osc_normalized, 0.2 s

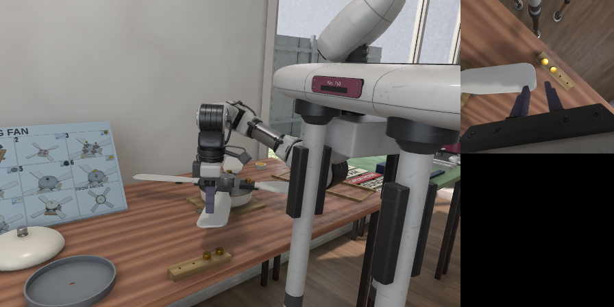R 240 353 141, 0 0 -100, -93 37 0, 30. Base. Camera -510 637 490, 88 -39 -25, -40 -92 4

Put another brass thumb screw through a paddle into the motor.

[-0.165, 0.085, -0.164, -0.005, -0.008, 0.335, 0.45, 0.000, 0.000, 0.000]
